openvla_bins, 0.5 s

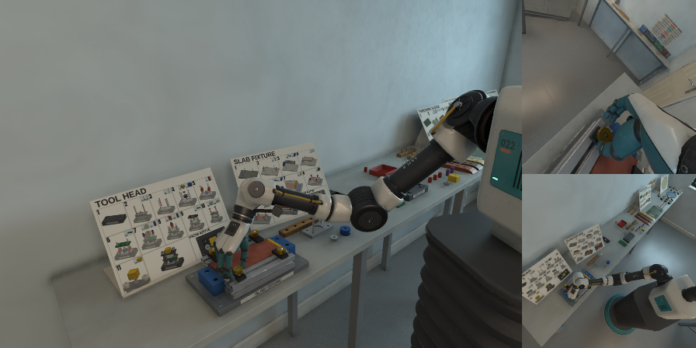R -69 266 922, 5 93 35, -61 31 -73, 42, tips 13 16 125, 24 73 126, 6 73 126, -10 40 66, -22 39 59. Base. Camera 664, -4 -94 -35

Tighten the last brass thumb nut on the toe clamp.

121 132 115 128 128 128 84 129 133 127 128 128 128 128 128 128 128 128 128 128 128 128 128 128 128
